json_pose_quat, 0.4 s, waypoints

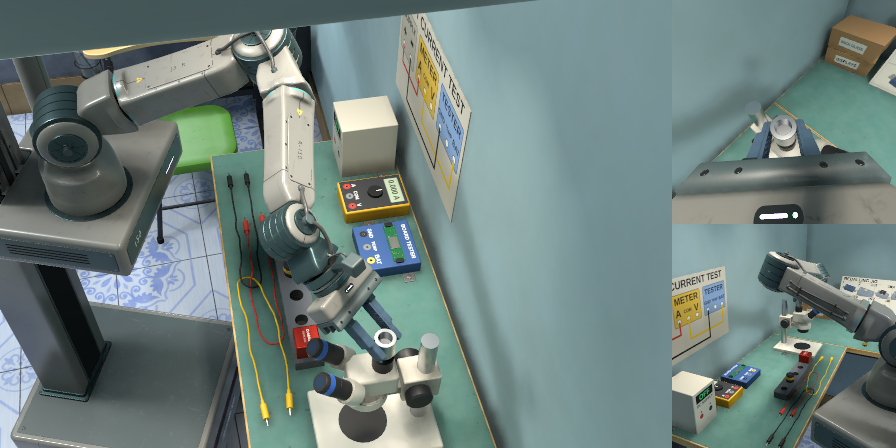R 662 -301 1058, 70 -32 -64, -42 -91 0, 33. Camera 686 -938 2056, -10 65 -75, 99 16 1
{"arm": {"position": [0.662, -0.301, 1.058], "rotation": [0.091, 0.885, -0.195, 0.413], "gripper": 0.033}}

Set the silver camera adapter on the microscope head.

{"arm": {"position": [0.662, -0.302, 1.047], "gripper": 0.021}}
